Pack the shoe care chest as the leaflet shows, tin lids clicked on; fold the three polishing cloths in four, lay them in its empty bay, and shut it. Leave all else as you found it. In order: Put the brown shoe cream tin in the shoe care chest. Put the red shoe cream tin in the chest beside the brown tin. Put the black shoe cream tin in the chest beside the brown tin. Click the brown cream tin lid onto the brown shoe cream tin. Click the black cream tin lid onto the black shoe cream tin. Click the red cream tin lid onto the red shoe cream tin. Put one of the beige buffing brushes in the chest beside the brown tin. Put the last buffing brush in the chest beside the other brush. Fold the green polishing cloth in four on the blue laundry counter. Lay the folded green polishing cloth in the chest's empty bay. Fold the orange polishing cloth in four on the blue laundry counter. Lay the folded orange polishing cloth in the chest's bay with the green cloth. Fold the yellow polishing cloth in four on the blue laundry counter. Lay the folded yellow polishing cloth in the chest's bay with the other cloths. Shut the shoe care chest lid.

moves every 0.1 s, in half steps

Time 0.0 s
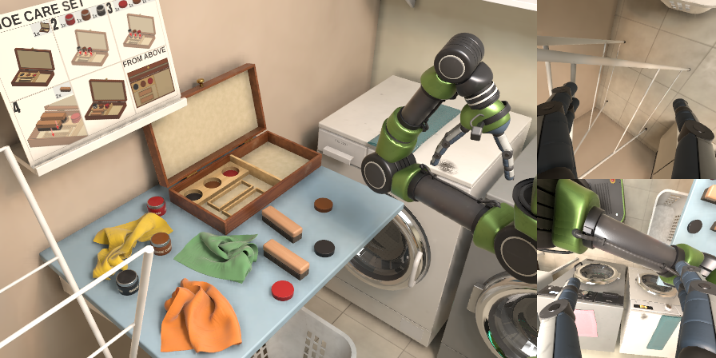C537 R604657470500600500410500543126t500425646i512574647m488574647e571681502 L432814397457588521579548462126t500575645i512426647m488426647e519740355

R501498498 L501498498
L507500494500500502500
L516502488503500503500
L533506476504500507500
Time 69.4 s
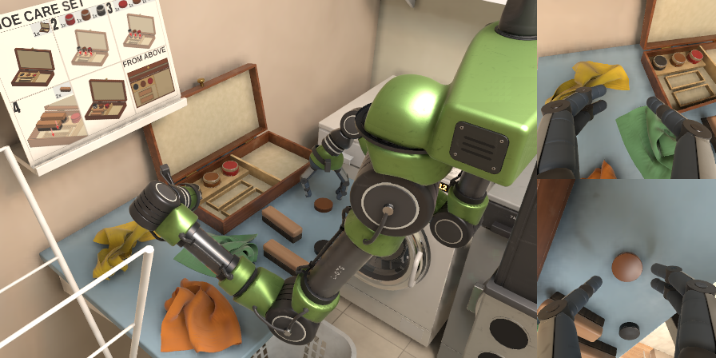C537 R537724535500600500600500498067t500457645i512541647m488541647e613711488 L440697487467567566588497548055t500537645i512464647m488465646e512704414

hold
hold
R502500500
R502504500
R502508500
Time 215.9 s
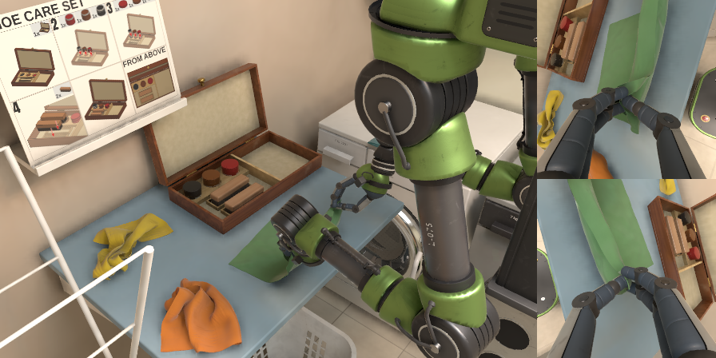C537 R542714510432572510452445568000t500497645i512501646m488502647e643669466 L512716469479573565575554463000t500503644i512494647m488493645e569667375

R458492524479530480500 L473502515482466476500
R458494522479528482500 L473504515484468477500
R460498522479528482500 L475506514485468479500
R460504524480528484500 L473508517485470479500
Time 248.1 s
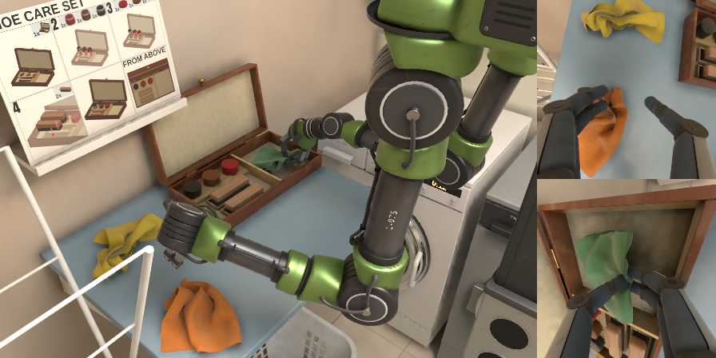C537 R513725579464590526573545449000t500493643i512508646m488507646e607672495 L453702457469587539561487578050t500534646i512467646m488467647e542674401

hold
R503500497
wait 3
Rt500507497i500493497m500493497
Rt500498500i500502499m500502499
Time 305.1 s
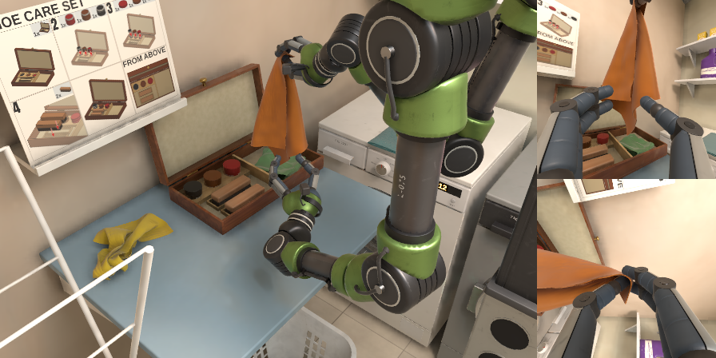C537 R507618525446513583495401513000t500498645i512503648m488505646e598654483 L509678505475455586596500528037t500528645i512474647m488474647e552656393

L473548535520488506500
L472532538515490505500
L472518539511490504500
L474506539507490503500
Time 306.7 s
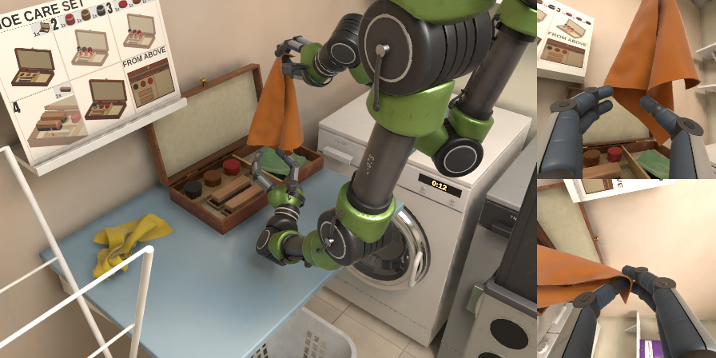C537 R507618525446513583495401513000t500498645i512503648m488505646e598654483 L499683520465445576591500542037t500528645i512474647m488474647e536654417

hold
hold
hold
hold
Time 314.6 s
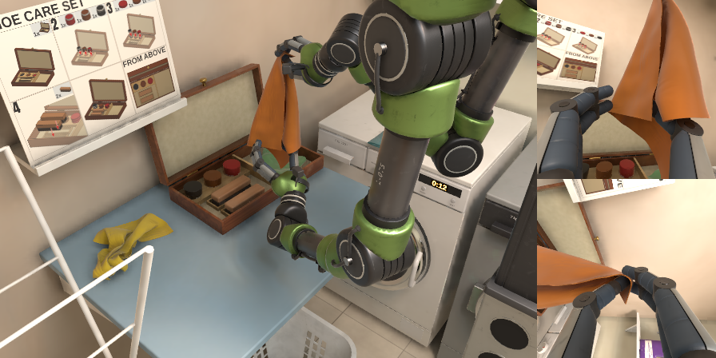C537 R507618525446513583495401513000t500498645i512503648m488505646e598654483 L497673518454445569583500556037t500528645i512474647m488474647e543656406

hold
hold
hold
hold
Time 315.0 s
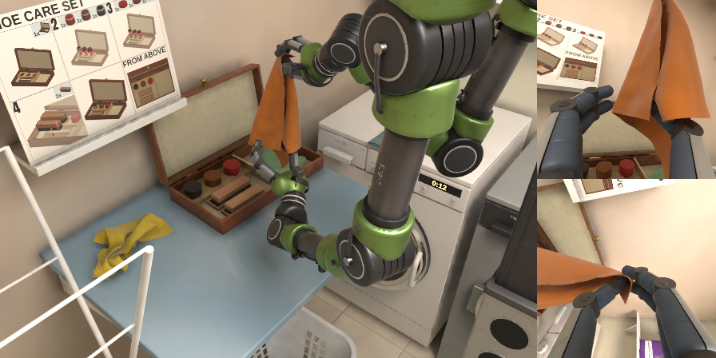C537 R507618525446513583495401513000t500498645i512503648m488505646e598654483 L497673518454445569583500556037t500528645i512474647m488474647e543656406

hold
hold
hold
hold
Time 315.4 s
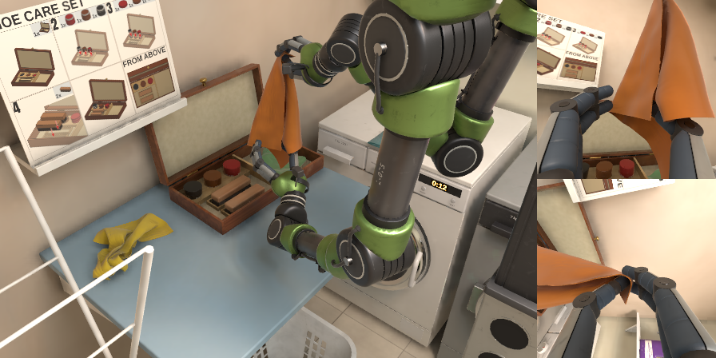C537 R507618525446513583495401513000t500498645i512503648m488505646e598654483 L497673518454445569583500556037t500528645i512474647m488474647e543656406

hold
hold
hold
hold
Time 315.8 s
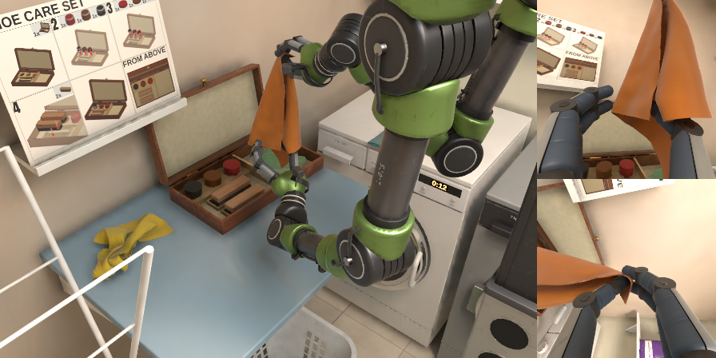C537 R507618525446513583495401513000t500498645i512503648m488505646e598654483 L497673518454445569583500556037t500528645i512474647m488474647e543656406

hold
hold
hold
hold
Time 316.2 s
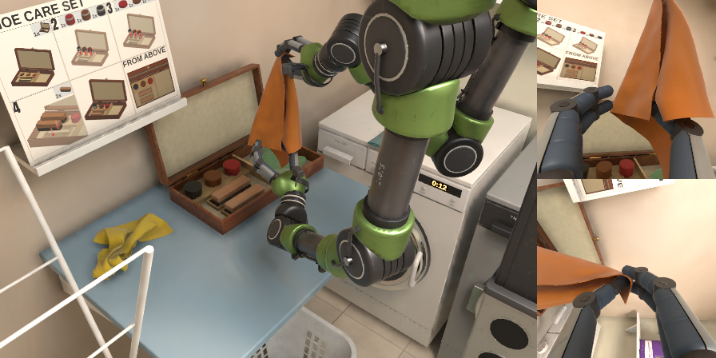C537 R507618525446513583495401513000t500498645i512503648m488505646e598654483 L497673518454445569583500556037t500528645i512474647m488474647e543656406

hold
hold
hold
hold
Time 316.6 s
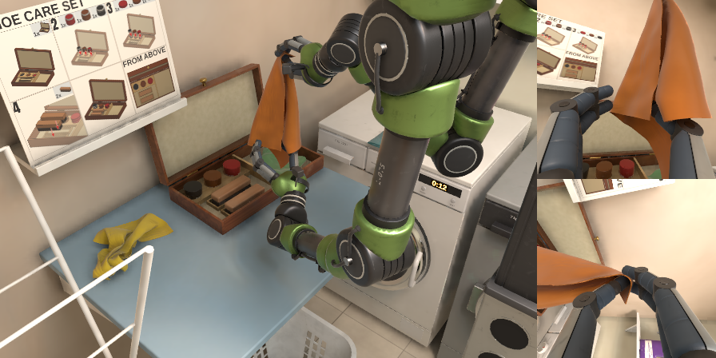C537 R507618525446513583495401513000t500498645i512503648m488505646e598654483 L497673518454445569583500556037t500528645i512474647m488474647e543656406

hold
hold
hold
hold
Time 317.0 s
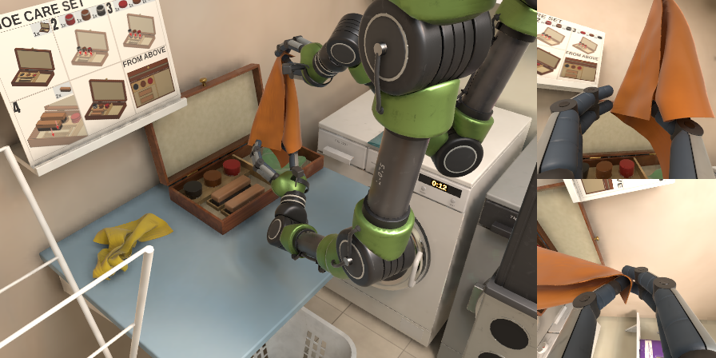C537 R507618525446513583495401513000t500498645i512503648m488505646e598654483 L497673518454445569583500556037t500528645i512474647m488474647e543656406

hold
hold
Li500501500m500502500
Lt500495500i500505500m500506500
hold
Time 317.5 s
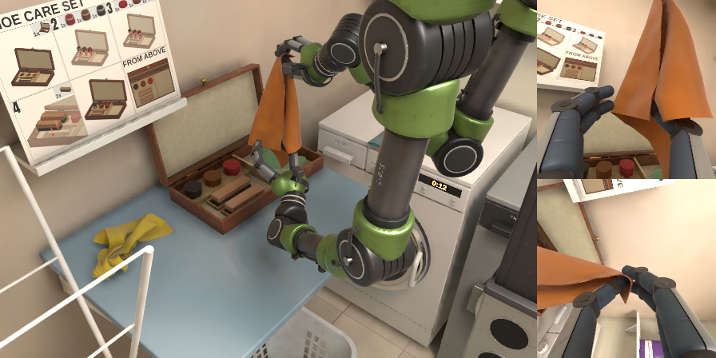C537 R507618525446513583495401513000t500498645i512503648m488505646e598654483 L497673518454445569583500556032t500525645i512476647m488477647e543656406

Li500505500m500506500
Lt500496500i500505500m500506500
Lt500496500i500505500m500506500
Lt500496500i500505500m500506500
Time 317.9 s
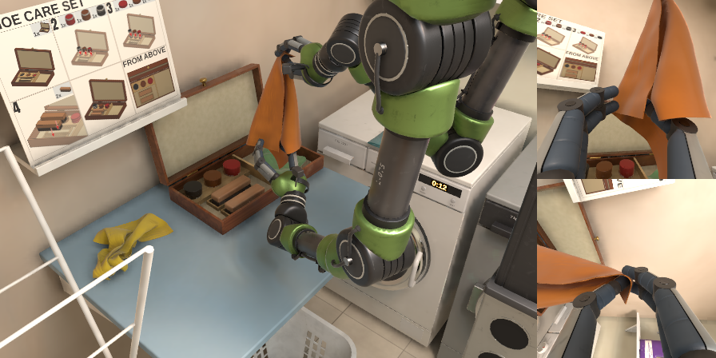C537 R507618525446513583495401513000t500498645i512503648m488505646e598654483 L497673518454445569583500556021t500520645i512482647m488483647e543656406

Lt500496500i500505500m500506500
Lt500496500i500505500m500506500
Lt500496500i500505500m500506500
Lt500496500i500505500m500506499
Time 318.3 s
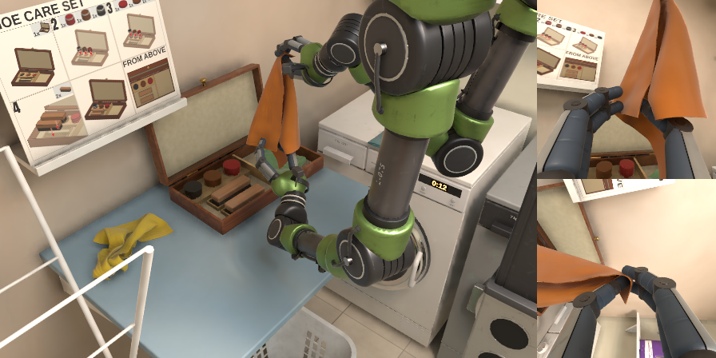C537 R507618525446513583495401513000t500498645i512503648m488505646e598654483 L497673518454445569583500556010t500516645i512487647m488490647e543656406

Lt500496500i500505500m500506499
Lt500496500i500505500m500506500
Lt500496500i500505500
Lt500496500i500505500m500505500
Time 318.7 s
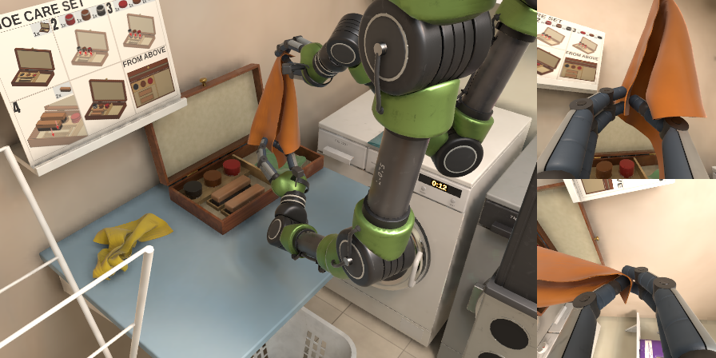C537 R507618525446513583495401513000t500498645i512503648m488505646e598654483 L497673518454445569583500556000t500511645i512493647m488496647e543656406

Lt500496500i500505500m500504500
Lt500495500i500505500
Lt500495500i500505500
Lt500494500
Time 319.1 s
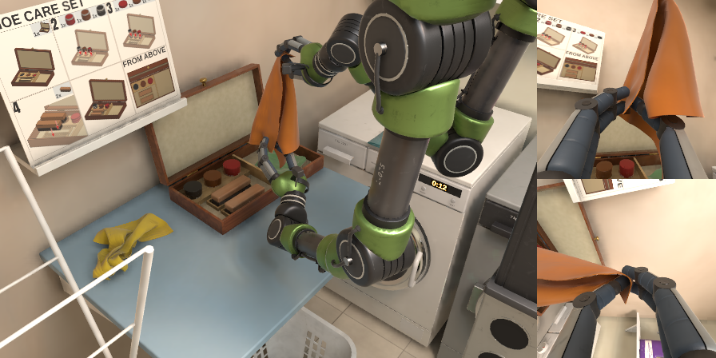C537 R507618525446513583495401513000t500498645i512503648m488505646e598654483 L497673518454445569583500556000t500510647i512496648m488496648e543656406

Lt500491496i500508497m500509496
Lt500479489i500517491m500518491
Lt500469480i500526485m500526485
Lt500468479i500527484m500527484
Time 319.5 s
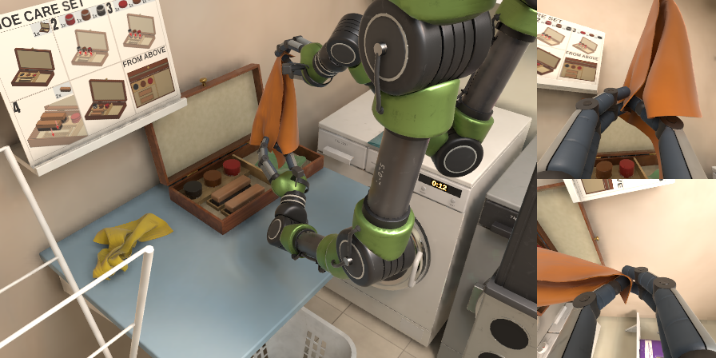C537 R507618525446513583495401513000t500498645i512503648m488505646e598654483 L497673518454445569583500556000t500507646i512497648m488498647e543656406

hold
Lm500525484
hold
hold
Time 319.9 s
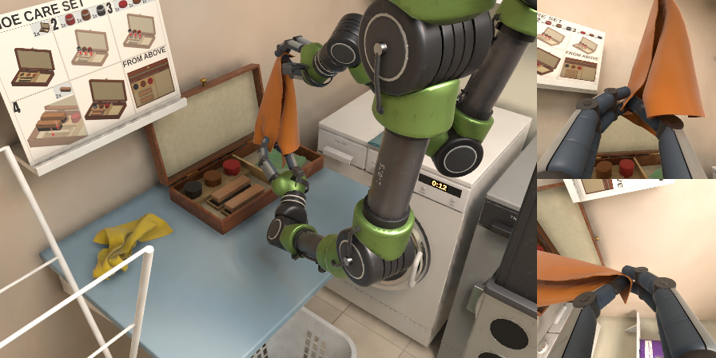C537 R507618525446513583495401513000t500498645i512503648m488505646e598654483 L497673518454445569583500556000t500507646i512497647m488499647e543656406

hold
hold
hold
hold
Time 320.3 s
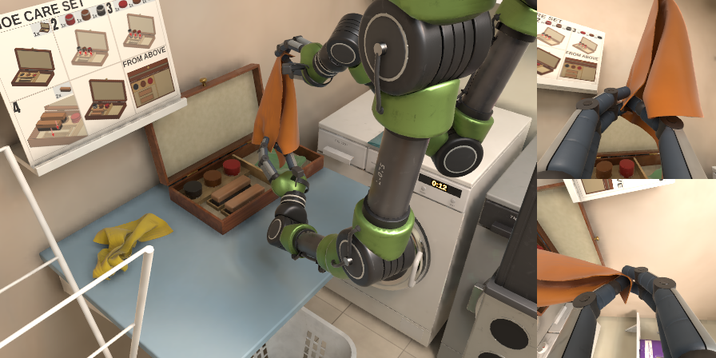C537 R507618525446513583495401513000t500498645i512503648m488505646e598654483 L497673518454445569583500556000t500507646i512497647m488499647e543656406

hold
hold
hold
hold
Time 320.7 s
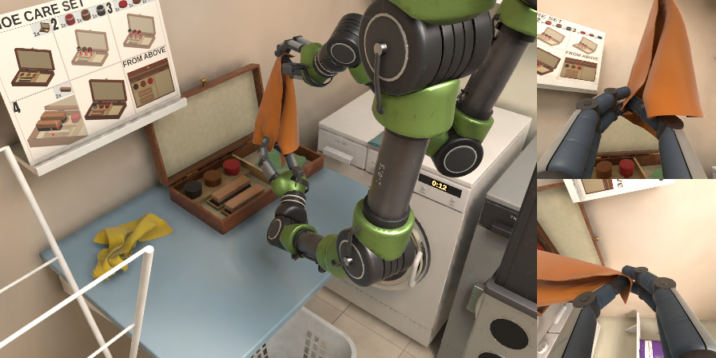C537 R507618525446513583495401513000t500498645i512503648m488505646e598654483 L497673518454445569583500556000t500507646i512497647m488499647e543656406

hold
hold
R504502501500498500500 L499500496497500503500
R507506504498494500500 L496498491493500506500
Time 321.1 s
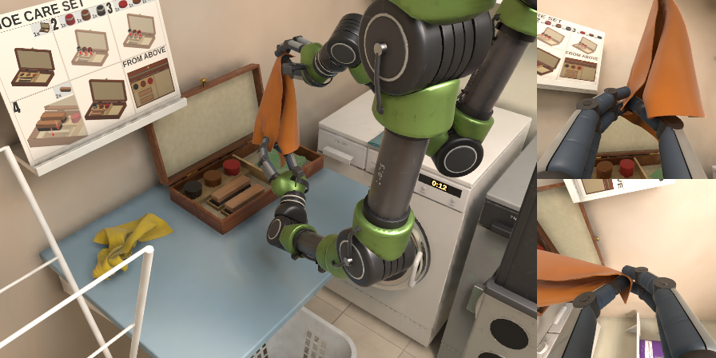C537 R507618525446513583495401513000t500498645i512503648m488505646e598654483 L497673518454445570583501556000t500507646i512497647m488499647e543656406

R513516509496488499500 L490498482486502511500
R518522514491482498500 L483496473479502515500
R524530521489476498500 L476496467470504521500
R524536525489474496500 L473496463467504524500
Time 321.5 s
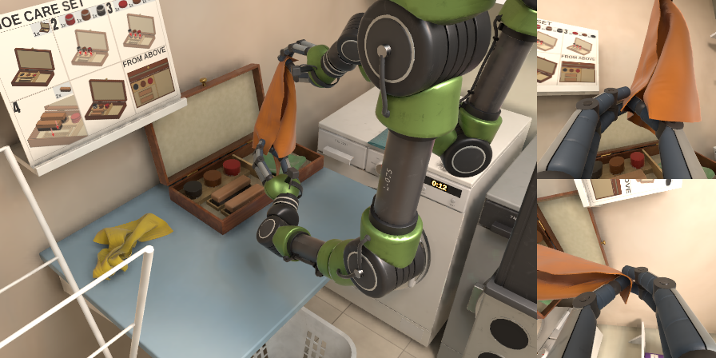C537 R509622527439517577493402516000t500498645i512503648m488505646e604655484 L495673514459449576583513554000t500507646i512497647m488499647e546656401

R524538525489472496500 L471494464463504525500
R522538522489472496500 L473492465463504525500
R521538520489474498500 L474492467463504525500
R519538518489476498500 L476490469463504527500t500470480
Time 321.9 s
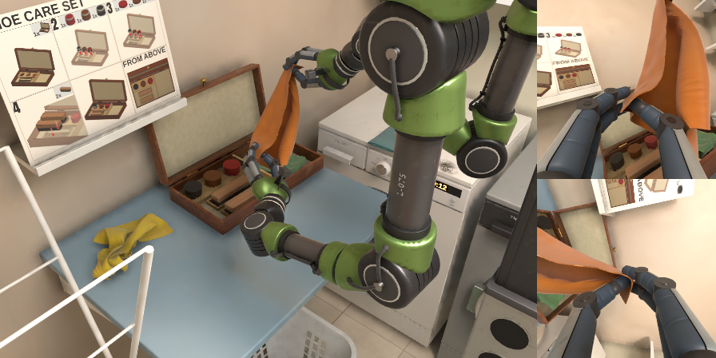C537 R513629532427523564488403521000t500498644i512502648m488505646e613656484 L490672508469463587581538545000t500507646i512497647m488499647e551656396

R518538516491476498500 L477488471463504527500
R516538515491476496500 L479488472463504527500
R514540515491476496500 L481486474463504525500
R514542515491476496500 L482486476463502525500
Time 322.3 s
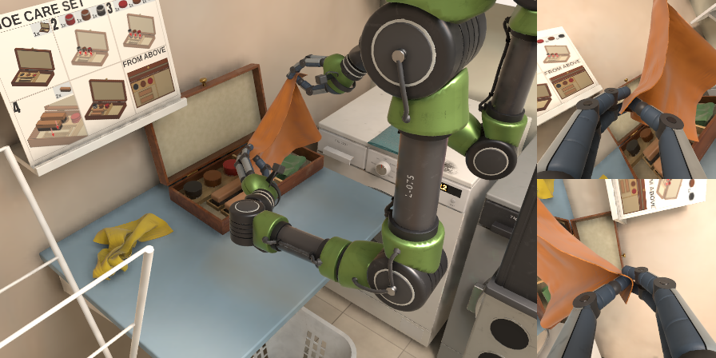C537 R515636534419528552483405525000t500498644i512502647m488505646e619656483 L486671504476478595574559533000t500507645i512497647m488499647e554656394

R511540514491478498500 L482484477465502525500
R511540512491478498500 L485484479465504525500
R509540510491480498500 L487482480465504525500
R509542510491478498500 L487482480465504525500
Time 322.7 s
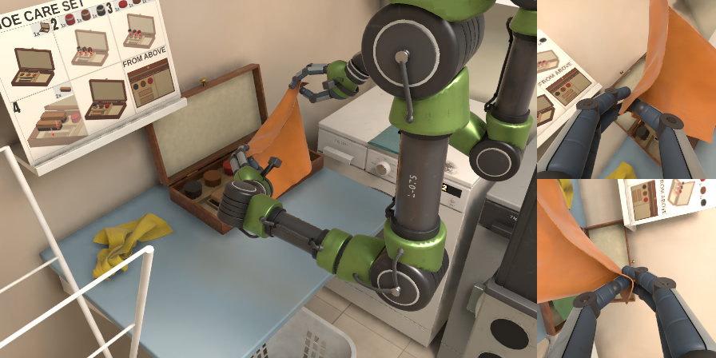C537 R516643536414531540478406527000t500498644i512502647m488505646e622656481 L484669501480495598565574517000t500507645i512497647m488499647e555656394

R509542510491478498500 L487480480465504527500
R508542508491478498500 L488480482463504527500
R506542507491478496500 L490480484463504527500
R505544505491478496500 L491478488463504525500
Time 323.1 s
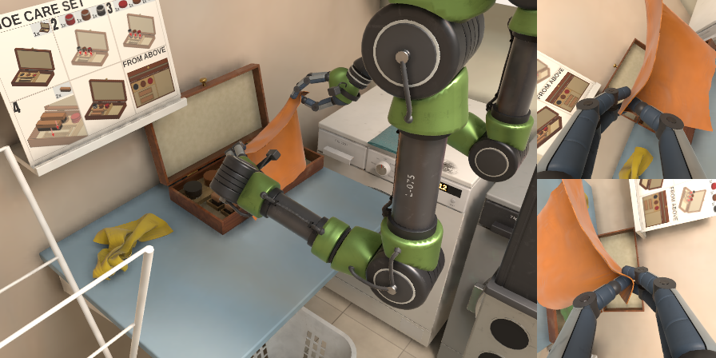C537 R517651537410535526473408529000t500498644i512502647m488505647e622656481 L481666498482513598553585499000t500506645i512497647m488499647e553656395

R503544505491478496500 L493478487463504525500
R503544505491480498500 L493478489463504525500
R501540506491482498500 L493480489467504524500
R503538503493482497500 L494480491470504521500
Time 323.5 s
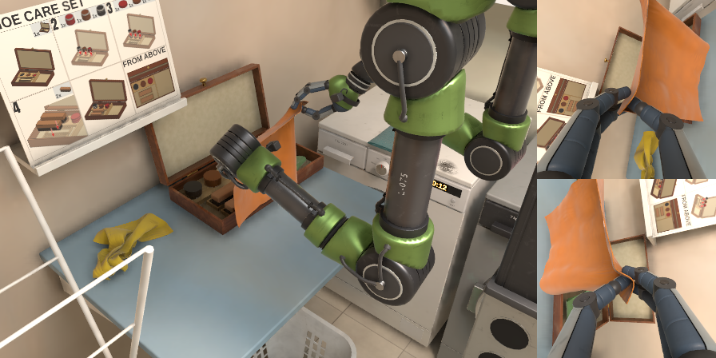C537 R517658538408537514468410530000t500498644i512502647m488505647e621656482 L480663496481530594540589480000t500506645i512497647m488499647e550656397

R502528501496486499500 L496484491477502516500
R502520500496490499500 L499488494482502512500
hold
hold
